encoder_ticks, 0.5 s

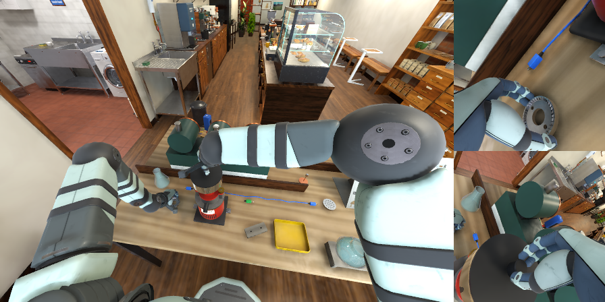R joints 133 -11 64 93 44 -4 -9, 461 152 1126, 0 0 -100, 86 50 0, 18, tips 13 23 105, 20 53 106, 5 53 106, -9 34 56. L joints 102 31 -4 101 -17 33 -33, 455 353 813, -1 0 -100, -100 -8 1, 58, tips 13 -3 105, 20 -73 105, 5 -74 105, -8 -36 47. Torso joints 828. Base. Head 10 45. Camera 134 17 1564, 69 12 -71, 17 -98 0
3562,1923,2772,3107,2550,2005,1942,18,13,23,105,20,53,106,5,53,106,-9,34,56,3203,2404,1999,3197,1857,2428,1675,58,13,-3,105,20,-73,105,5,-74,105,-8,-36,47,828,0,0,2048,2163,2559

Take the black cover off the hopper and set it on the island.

3551,1919,2764,3111,2546,2019,1946,2,14,37,101,19,45,104,5,45,103,-9,34,52,3203,2404,1999,3196,1858,2427,1676,70,13,2,105,20,-80,105,5,-80,105,-8,-33,55,828,0,0,2048,2163,2559
